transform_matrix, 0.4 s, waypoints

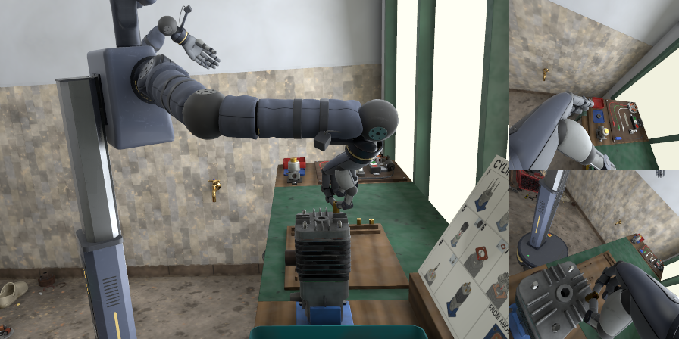R 278 -647 246, -1 0 -100, 10 100 0, 2, tips 18 34 105, 19 58 108, 6 44 71, -10 40 63, -21 39 56. L 480 372 554, 64 -54 -54, -44 -84 32, 96, tips 15 12 123, 21 -106 124, 4 -106 125, -13 -107 122, -28 -104 102. Base. Camera -274 -1347 576, 45 86 -26, 88 -48 -7
right matrix: -0.995 0.098 -0.005 0.278 0.098 0.995 0.001 -0.647 0.005 0.001 -1.000 0.246; gripper: 0.002; thumb: 0.018 0.034 0.105; index: 0.019 0.058 0.108; middle: 0.006 0.044 0.071; ring: -0.010 0.040 0.063; little: -0.021 0.039 0.056
left matrix: 0.629 -0.443 0.639 0.480 -0.038 -0.838 -0.544 0.372 0.776 0.318 -0.544 0.554; gripper: 0.096; thumb: 0.015 0.012 0.123; index: 0.021 -0.106 0.124; middle: 0.004 -0.106 0.125; ring: -0.013 -0.107 0.122; little: -0.028 -0.104 0.102
base: 0.000 0.000 0.000

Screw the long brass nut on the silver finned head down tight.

right matrix: -0.610 0.793 -0.003 0.278 0.793 0.610 0.001 -0.649 0.002 -0.002 -1.000 0.246; gripper: 0.000; thumb: 0.019 0.041 0.102; index: 0.020 0.049 0.103; middle: 0.006 0.044 0.066; ring: -0.010 0.040 0.059; little: -0.021 0.039 0.053
left matrix: 0.629 -0.443 0.639 0.479 -0.038 -0.838 -0.544 0.371 0.777 0.317 -0.544 0.555
